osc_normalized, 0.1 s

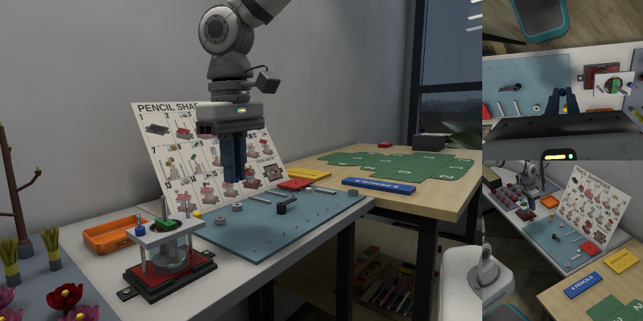R 468 84 133, 0 -1 -100, 18 98 -1, 12. Camera 184 458 245, 57 -80 -19, -82 -58 -5

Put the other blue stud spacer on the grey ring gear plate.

[0.044, 0.116, 0.014, 0.000, 0.000, 0.000, 0.99]
